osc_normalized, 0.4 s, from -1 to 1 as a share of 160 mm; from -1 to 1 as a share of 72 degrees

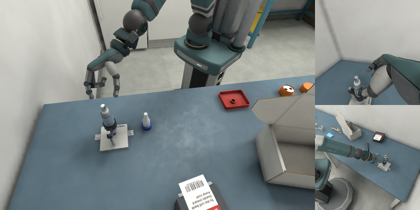R 676 110 192, 43 57 -70, 81 -59 1, 37, tips 15 11 124, 15 83 126, 6 43 74. Base. Camera 793 480 576, -43 -46 -78, -74 68 0

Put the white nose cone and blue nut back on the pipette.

[-0.011, -0.008, 0.017, 0.004, 0.002, -0.005, 0.20, 0.000, -0.008, 0.000, 0.003, 0.012, 0.000, 0.000, -0.001, 0.013, 0.000, 0.000, 0.000]
